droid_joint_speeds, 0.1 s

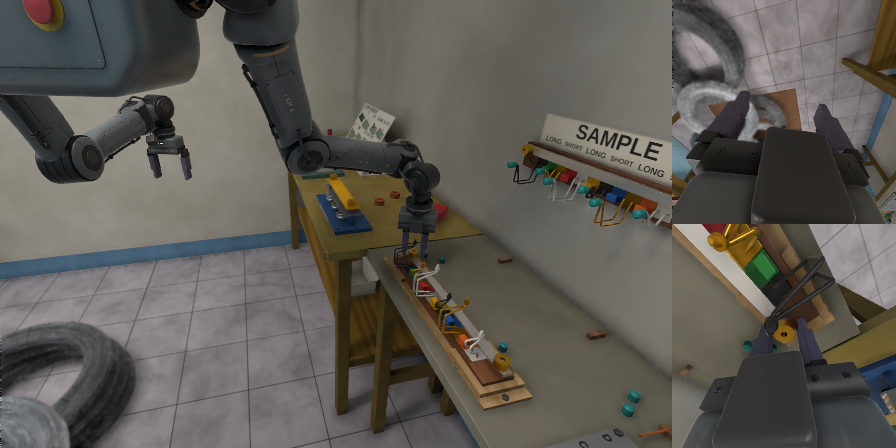R joints 29 -1 60 66 70 -62 61, 359 -531 874, 0 0 -100, 10 99 0, 37. L joints 14 -4 8 89 -24 -104 17, 505 238 1002, 0 0 -100, 0 -100 0, 94. Torso joints 637. Base. Camera -493 -440 1387, 88 13 -46, 15 -99 0

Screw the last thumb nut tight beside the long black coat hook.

[-0.42, 0.13, -0.69, 0.09, -0.27, -0.54, -1.39, 0.61, 0.01, 0.00, 0.00, -0.02, 0.00, 0.01, 0.00, 0.00, 0.002, 0.000, 0.000, 0.00]
